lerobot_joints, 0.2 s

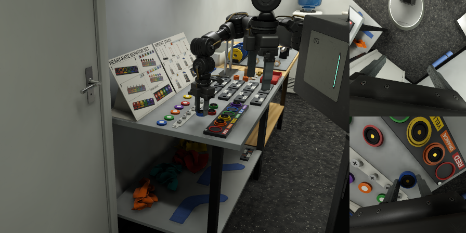R joints 88 70 -105 112 -74 -8 101, 404 -468 62, 1 0 -100, -50 87 0, 45. L joints 155 13 -125 125 -39 43 -158, 372 110 385, 0 0 -100, 0 100 0, 110. Torso joints 744. Base. Camera 696 990 656, -11 -92 -39, -99 11 2
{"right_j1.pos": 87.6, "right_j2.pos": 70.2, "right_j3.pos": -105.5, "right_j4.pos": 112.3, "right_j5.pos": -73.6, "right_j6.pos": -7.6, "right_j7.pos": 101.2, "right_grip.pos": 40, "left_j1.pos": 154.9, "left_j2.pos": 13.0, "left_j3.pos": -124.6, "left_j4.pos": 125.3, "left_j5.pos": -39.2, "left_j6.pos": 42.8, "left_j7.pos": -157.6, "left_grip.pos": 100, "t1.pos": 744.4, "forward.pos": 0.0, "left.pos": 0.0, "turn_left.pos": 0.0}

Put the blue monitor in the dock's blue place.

{"right_j1.pos": 89.1, "right_j2.pos": 77.7, "right_j3.pos": -104.6, "right_j4.pos": 117.1, "right_j5.pos": -76.1, "right_j6.pos": -7.2, "right_j7.pos": 98.6, "right_grip.pos": 32, "left_j1.pos": 155.0, "left_j2.pos": 12.9, "left_j3.pos": -124.5, "left_j4.pos": 125.3, "left_j5.pos": -39.2, "left_j6.pos": 42.8, "left_j7.pos": -157.5, "left_grip.pos": 100, "t1.pos": 744.3, "forward.pos": -0.1, "left.pos": 0.0, "turn_left.pos": 0.0}
